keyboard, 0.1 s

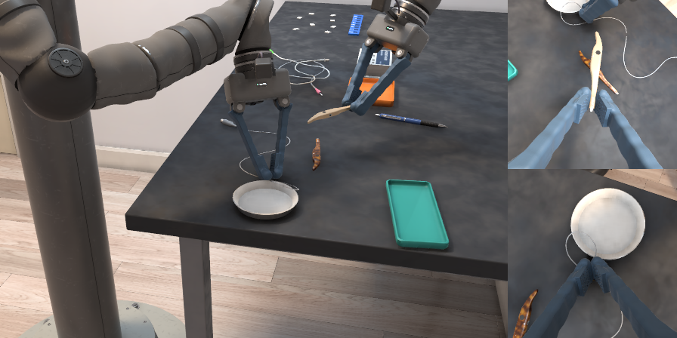R 27 468 842, 15 88 -45, -95 0 -32, 0. L 179 405 974, -51 79 -33, -54 0 84, 6. Camera 487, 0 48 88, 100 0 0

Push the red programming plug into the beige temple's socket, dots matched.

R> f1 L> x6
